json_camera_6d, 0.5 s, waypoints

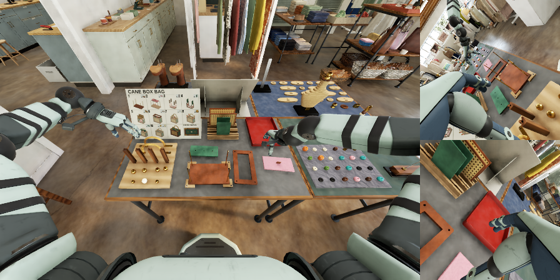R 275 24 664, 0 64 77, 7 -77 64, 81, tips 13 -11 103, 20 89 104, 5 90 105, -9 34 55. L -335 -20 567, 17 64 75, -98 4 19, 81, tips 13 11 103, 20 -89 104, 5 -89 105, -9 -34 55. Base. Head 0 50. Camera 678, 0 -64 -77
{"right": {"position": [0.275, 0.024, 0.664], "rotation": [-0.998, -0.051, 0.046, 0.069, -0.766, 0.639], "gripper": 0.081, "thumb": [0.013, -0.011, 0.103], "index": [0.020, 0.089, 0.104], "middle": [0.005, 0.090, 0.105], "ring": [-0.009, 0.034, 0.055]}, "left": {"position": [-0.335, -0.020, 0.567], "rotation": [-0.092, 0.766, -0.637, -0.981, 0.038, 0.188], "gripper": 0.081, "thumb": [0.013, 0.011, 0.103], "index": [0.020, -0.089, 0.104], "middle": [0.005, -0.089, 0.105], "ring": [-0.009, -0.034, 0.055]}, "base": [0.000, 0.000, 0.000], "head": [-0.001, 0.879]}

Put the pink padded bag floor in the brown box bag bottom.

{"right": {"position": [0.360, 0.077, 0.714], "rotation": [-0.998, -0.051, 0.047, 0.069, -0.765, 0.640], "gripper": 0.081, "thumb": [0.013, -0.008, 0.104], "index": [0.020, 0.083, 0.105], "middle": [0.005, 0.087, 0.105], "ring": [-0.009, 0.034, 0.055]}, "left": {"position": [-0.334, -0.021, 0.569], "rotation": [-0.121, 0.764, -0.634, -0.977, 0.022, 0.212], "gripper": 0.081, "thumb": [0.013, 0.010, 0.103], "index": [0.019, -0.089, 0.104], "middle": [0.005, -0.089, 0.105], "ring": [-0.008, -0.034, 0.056]}, "base": [0.000, 0.000, 0.000], "head": [0.001, 0.879]}
